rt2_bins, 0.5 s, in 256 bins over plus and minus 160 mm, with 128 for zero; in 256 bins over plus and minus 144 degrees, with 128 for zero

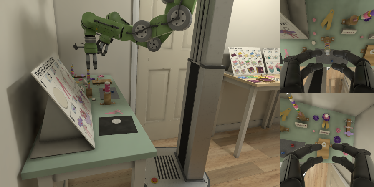R 531 -261 215, 42 -6 -91, 34 -91 22, 22, tips 18 -19 131, 18 19 131, -18 19 131, -18 -19 130. L 533 -2 160, 0 0 -100, 21 -98 0, 23, tips 19 20 131, 18 -19 131, -18 -18 130, -18 19 131. Base. Camera 336 1015 378, -8 -94 -33, -100 7 4

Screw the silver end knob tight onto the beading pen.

0 128 128 128 128 128 128 210 128 128 128 128 128 128 128 128 128 128 128 128 121 139 160 127 124 128 209 128 128 128 128 128 128 128 128 128 128 128 128 128 128 128
